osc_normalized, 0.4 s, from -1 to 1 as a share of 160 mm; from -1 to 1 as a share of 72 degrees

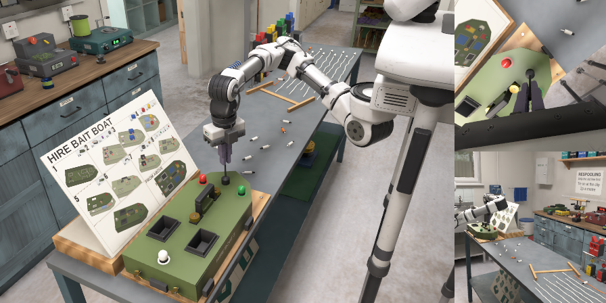R 591 218 166, 0 0 -100, -50 -87 0, 6. Base. Camera 164 1027 790, 39 -74 -55, -89 -45 -2

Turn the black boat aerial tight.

[0.001, 0.000, -0.001, -0.005, 0.001, -0.517, 0.61, 0.000, 0.000, 0.000]
